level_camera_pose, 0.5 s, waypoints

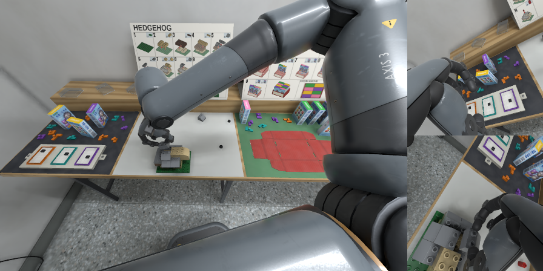R -142 388 284, 36 93 3, -92 35 19, 15, tips 17 25 108, 26 66 109, 6 45 64, -13 42 57. L -460 191 167, 1 100 1, 26 1 -97, 22, tips 18 -20 107, 26 -73 109, 6 -44 75, -13 -40 67. Head -14 51. Camera 494, 0 77 63, 100 0 0
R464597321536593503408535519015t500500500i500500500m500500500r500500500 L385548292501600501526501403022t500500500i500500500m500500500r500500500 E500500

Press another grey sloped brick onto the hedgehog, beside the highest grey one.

R465602321536593503408535518000t501511495i499488495r500499501 Lt499500500i500501500 E503500
